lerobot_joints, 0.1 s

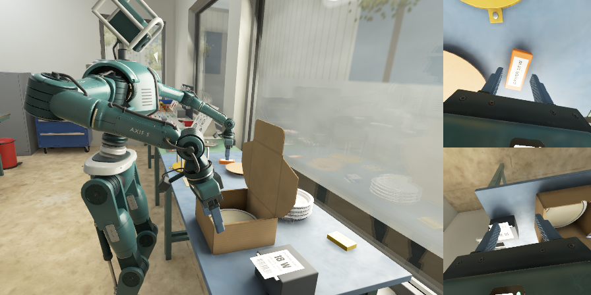R joints 77 96 -94 100 94 -56 -18, 385 -519 177, 29 10 -95, -33 94 0, 75. L joints 70 52 -98 61 90 -64 9, 508 435 44, -1 0 -100, 2 100 0, 58. Torso joints 486. Base. Camera 349 -1110 527, 8 96 -26, 100 -6 6
{"right_j1.pos": 77.1, "right_j2.pos": 96.1, "right_j3.pos": -94.1, "right_j4.pos": 99.8, "right_j5.pos": 93.9, "right_j6.pos": -55.9, "right_j7.pos": -18.0, "right_grip.pos": 68, "left_j1.pos": 69.8, "left_j2.pos": 51.8, "left_j3.pos": -97.8, "left_j4.pos": 60.8, "left_j5.pos": 90.4, "left_j6.pos": -64.0, "left_j7.pos": 8.8, "left_grip.pos": 52, "t1.pos": 486.4, "forward.pos": 0.0, "left.pos": 0.0, "turn_left.pos": 0.0}

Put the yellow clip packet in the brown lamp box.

{"right_j1.pos": 77.1, "right_j2.pos": 96.1, "right_j3.pos": -94.1, "right_j4.pos": 99.9, "right_j5.pos": 93.9, "right_j6.pos": -55.9, "right_j7.pos": -18.0, "right_grip.pos": 68, "left_j1.pos": 67.5, "left_j2.pos": 49.9, "left_j3.pos": -97.4, "left_j4.pos": 57.7, "left_j5.pos": 90.6, "left_j6.pos": -62.2, "left_j7.pos": 6.7, "left_grip.pos": 50, "t1.pos": 486.4, "forward.pos": -0.1, "left.pos": -0.2, "turn_left.pos": 0.0}
